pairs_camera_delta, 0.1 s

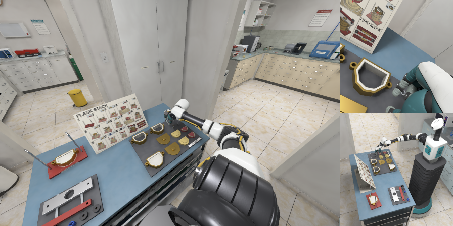R -13 69 852, -7 81 58, -58 -51 63, 9, tips 15 29 124, 15 64 125, 6 43 74, -10 40 66, -22 39 59. Base. Head -51 38. Camera 1558, 0 -79 -62

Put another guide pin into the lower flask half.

position x=+1 y=+0 z=+1 rotation rx=-0.1 ry=+0.1 rz=-0.1 thumb thumb_x=+0 thumb_y=-1 thumb_z=+0 index index_x=+0 index_y=+0 index_z=+0 middle middle_x=+0 middle_y=+0 middle_z=+0 ring ring_x=+0 ring_y=+0 ring_z=+0 little little_x=+0 little_y=+0 little_z=-1 | base forward=-6 left=-6 turn_left=-2.7
